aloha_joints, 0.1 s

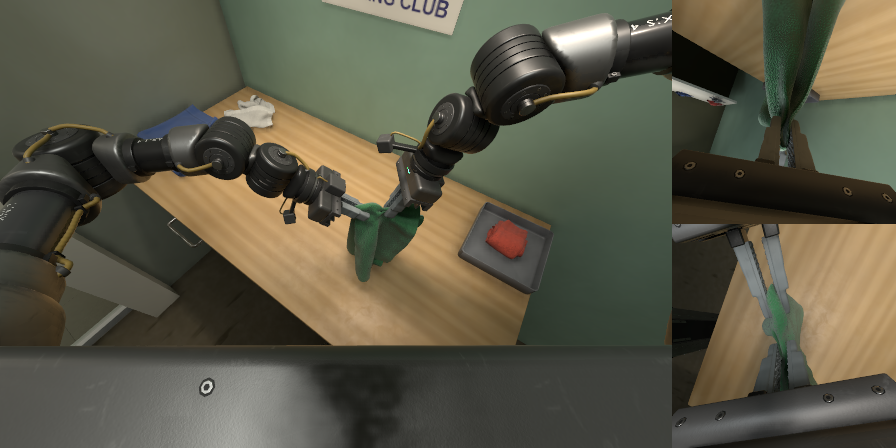R joints 114 31 -115 125 -49 11 -84, 427 -116 1115, -4 32 -95, 100 -1 -4, 10. L joints 77 28 -87 118 -37 -5 82, 428 -57 1102, -3 -82 -57, 100 0 -4, 10. Torso joints 851. Base. Head 0 57. Camera 120 1 1534, 54 0 -84, 0 -100 0
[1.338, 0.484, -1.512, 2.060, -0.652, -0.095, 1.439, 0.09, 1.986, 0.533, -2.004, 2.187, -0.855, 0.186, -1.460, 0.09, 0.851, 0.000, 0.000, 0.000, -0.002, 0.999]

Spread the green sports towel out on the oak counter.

[1.327, 0.482, -1.521, 1.996, -0.643, -0.036, 1.401, 0.05, 1.955, 0.520, -2.016, 2.120, -0.853, 0.212, -1.506, 0.06, 0.850, 0.000, 0.000, 0.000, -0.002, 0.999]
